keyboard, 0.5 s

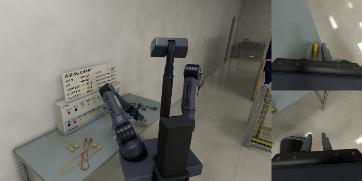R 453 636 1354, -17 93 34, 90 0 44, 26. L 93 832 1383, 59 71 39, 55 0 -83, 26. Base. Camera 890, 1 37 93, 100 -2 0

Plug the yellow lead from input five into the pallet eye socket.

L> d4 f34 w4 e1
